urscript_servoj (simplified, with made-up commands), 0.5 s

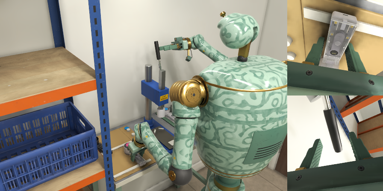R joints 69 12 -42 79 126 -63 -12, 542 82 485, 5 100 -7, -96 7 28, 55. L joints -19 9 13 121 44 -102 37, 297 347 5, 28 5 -96, -20 98 -1, 43. Torso joints 415. Base. Camera -699 732 930, 81 -35 -47, -39 -92 0
right: servoj([1.2060, 0.2105, -0.7316, 1.3713, 2.1941, -1.0966, -0.2166])
right: rq_move(128)
left: servoj([-0.3267, 0.1637, 0.2297, 2.1202, 0.7721, -1.7735, 0.6485])
left: rq_move(156)
set_torso([0.415])
set_base([0.000, 0.000, 0.0000])

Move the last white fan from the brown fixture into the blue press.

left: servoj([-0.3206, 0.1581, 0.2469, 2.1781, 0.8185, -1.8638, 0.6860])
left: rq_move(189)
